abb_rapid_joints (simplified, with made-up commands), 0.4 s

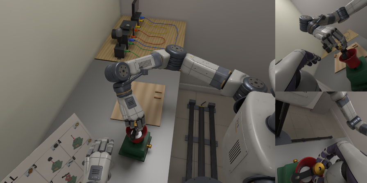R joints 95 23 -77 80 128 -94 -70, 488 -24 187, -1 0 -100, -68 73 1, 26, tips 15 25 124, 24 66 126, 6 66 125, -10 40 66, -21 39 60. L joints 58 52 -38 98 123 -64 -47, 539 151 203, 10 -57 -82, -15 81 -57, 96, tips 15 12 123, 21 -106 124, 4 -106 125, -13 -107 122, -28 -104 102. Torso joints 629. Base. Camera 375 408 835, 17 -67 -72, -97 -24 0
T_ROB_R: MoveAbsJ [94.6,23.3,-77.5,80.1,127.9,-93.5,-69.5], v10, fine, tool0;
T_ROB_R: g_MoveTo 26.3;
T_ROB_R: Set_thumb [15.0,25.0,124.1];
T_ROB_R: Set_index [23.9,66.2,125.9];
T_ROB_R: Set_middle [6.2,66.4,125.2];
T_ROB_R: Set_ring [-9.7,39.9,66.1];
T_ROB_R: Set_little [-21.4,38.8,59.8];
T_ROB_L: MoveAbsJ [57.5,51.8,-37.6,97.6,123.0,-64.1,-46.9], v10, fine, tool0;
T_ROB_L: g_MoveTo 96.0;
T_ROB_L: Set_thumb [15.1,12.0,123.1];
T_ROB_L: Set_index [21.1,-105.7,124.2];
T_ROB_L: Set_middle [4.0,-106.2,125.3];
T_ROB_L: Set_ring [-12.5,-106.9,121.5];
T_ROB_L: Set_little [-28.1,-104.4,102.2];
Set_torso [628.5];
Set_base [0.0,0.0,0.0];

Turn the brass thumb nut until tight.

T_ROB_R: MoveAbsJ [98.4,34.4,-81.8,97.4,117.4,-70.0,-31.3], v200, fine, tool0;
T_ROB_R: g_MoveTo 9.0;
T_ROB_R: Set_thumb [15.7,29.6,123.2];
T_ROB_R: Set_index [23.6,61.1,125.0];
T_ROB_R: Set_middle [6.2,61.5,125.2];
T_ROB_R: Set_ring [-9.8,39.8,65.8];
T_ROB_R: Set_little [-21.2,38.8,59.9];
T_ROB_L: MoveAbsJ [57.5,51.8,-37.6,97.6,123.1,-64.1,-46.9], v10, fine, tool0;
